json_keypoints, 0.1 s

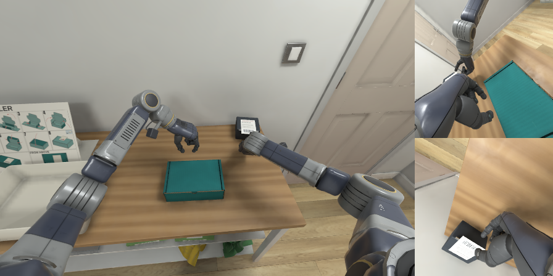R 674 -271 92, 96 -23 -17, -17 4 -99, 14, tips 15 26 125, 15 67 126, 6 43 75, -10 40 66, -21 39 60. L 566 20 161, 0 0 -100, 6 100 0, 16, tips 15 -25 125, 15 -68 125, 6 -44 74, -10 -40 66, -22 -39 60. Base. Camera 117 -9 652, 72 -7 -69, -10 -99 0
{"right": {"points": [559.1, -243.8, 112.7, 676.9, -271.9, 109.0, 671.2, -270.6, 75.3], "thumb": [14.7, 26.0, 124.6], "index": [15.2, 66.9, 125.7], "middle": [6.4, 43.4, 74.7], "ring": [-9.8, 40.4, 65.9], "little": [-21.4, 38.6, 60.0]}, "left": {"points": [565.1, 19.6, 280.8, 566.6, 37.4, 160.8, 564.6, 1.8, 160.7], "thumb": [15.0, -25.1, 124.8], "index": [15.4, -67.6, 125.0], "middle": [6.3, -43.7, 74.1], "ring": [-9.9, -40.3, 66.0], "little": [-21.6, -39.0, 59.6]}, "base": [0.0, 0.0, 0.000]}

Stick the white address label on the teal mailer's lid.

{"right": {"points": [575.4, -245.9, 104.4, 693.0, -273.9, 99.3, 687.8, -272.8, 68.3], "thumb": [14.7, 28.0, 124.6], "index": [15.2, 64.9, 125.7], "middle": [6.4, 43.3, 74.7], "ring": [-10.0, 40.4, 66.3], "little": [-21.1, 38.6, 60.1]}, "left": {"points": [565.1, 19.3, 280.8, 566.6, 37.1, 160.8, 564.6, 1.6, 160.8], "thumb": [15.6, -25.2, 124.5], "index": [15.2, -68.0, 125.0], "middle": [6.2, -43.9, 73.2], "ring": [-9.8, -40.4, 65.2], "little": [-21.4, -39.0, 59.7]}, "base": [0.0, -0.1, 0.000]}
